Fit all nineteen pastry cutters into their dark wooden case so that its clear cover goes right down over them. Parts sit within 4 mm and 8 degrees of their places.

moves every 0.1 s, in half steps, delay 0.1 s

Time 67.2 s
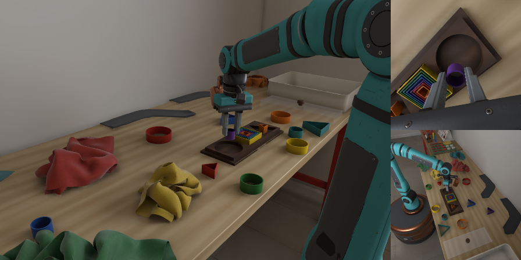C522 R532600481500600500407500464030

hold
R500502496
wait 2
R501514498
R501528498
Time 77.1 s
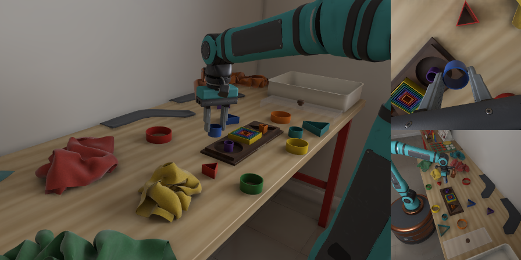C522 R522591471499600500407499464039

R560542555
R544530539
R524516522
hold
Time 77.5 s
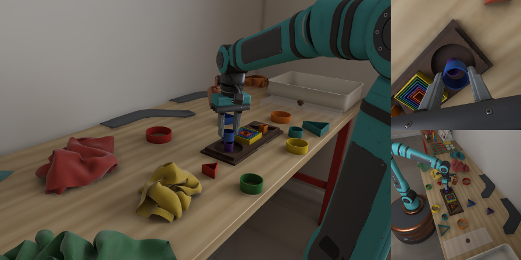C522 R531598479500600500407500464039

hold
R501498498
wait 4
R500498496
hold
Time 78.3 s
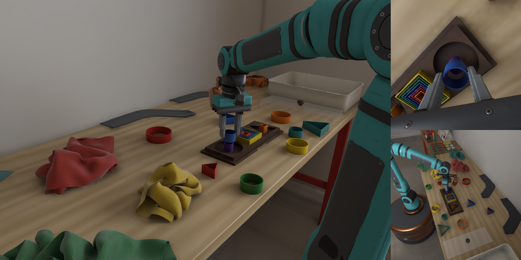C522 R531598480500600500407500464039

hold
hold
R501510498
R501524498
